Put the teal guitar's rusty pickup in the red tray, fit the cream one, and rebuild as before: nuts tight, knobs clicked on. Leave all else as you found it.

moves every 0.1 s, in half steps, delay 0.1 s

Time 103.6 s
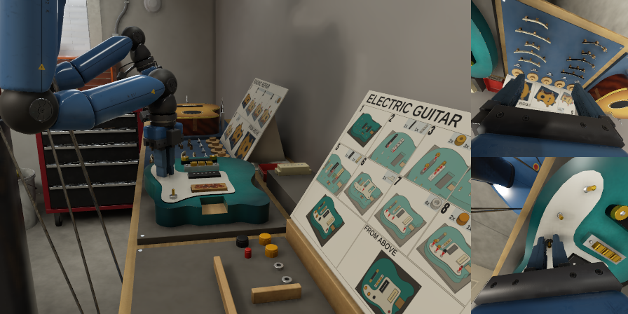C516 R456579488500600500549500587016e407525425 L438548578535593512466500594094e362524523

R498498501500382500500
R498498501501382502500
R498498501501382502500
R498498501500382500500
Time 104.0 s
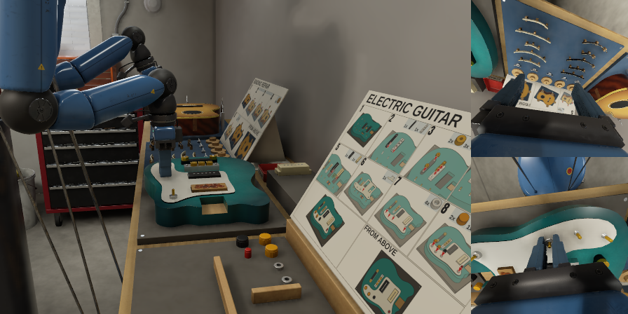C516 R456579488500600500463500593016e407525424 L438548578535593512466500594094e362524523

R498498501500382500500
R498498501500384500500
R498498501500384500500
R498498501500382500500
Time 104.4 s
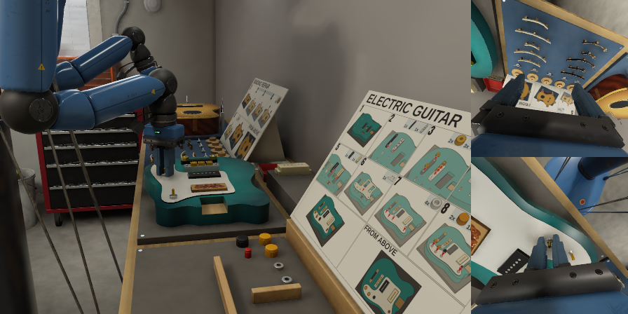C516 R456579488500600500404500529016e407525425 L438548578535593512466500594094e362524523

R498498501500382500500
R500498500500382500500
R500498500500382500500
R500498500500382500500
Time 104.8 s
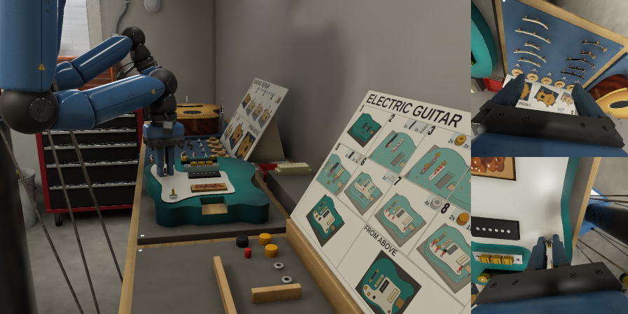C516 R456579488500600500418500443016e407525425 L438548578535593512466500594094e361524523

R500498500500382500500
R500498500500382500500
R500498500500384500500
R500498500500384500500
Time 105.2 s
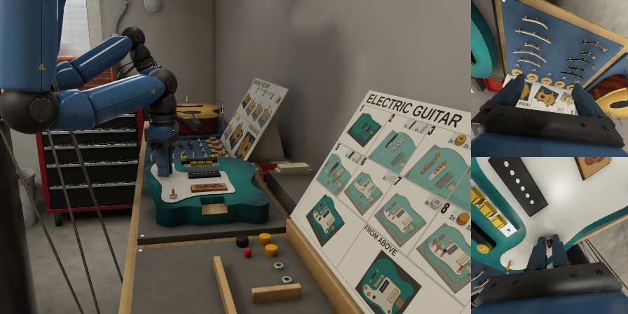C516 R456579488500600500494500400016e407525425 L438548578535593512466500594094e361524523

R500498500500390500500
R500498500500432500500
hold
R500498500500496500500
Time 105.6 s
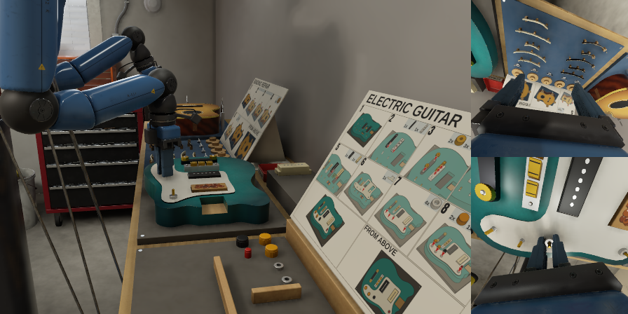C516 R456579488500600500562499422016e407525425 L438548578535593512466500594094e361524523

hold
hold
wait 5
R500496500500500500511
hold
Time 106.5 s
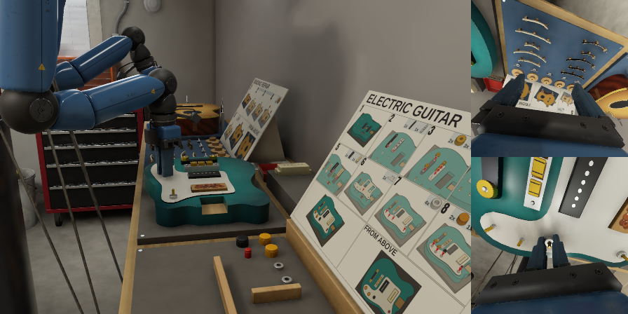C516 R456579488500600500563499423016e407525425 L438548578535593512466500594094e362524523

hold
hold
R499500498500528500500
R499502498500576500500
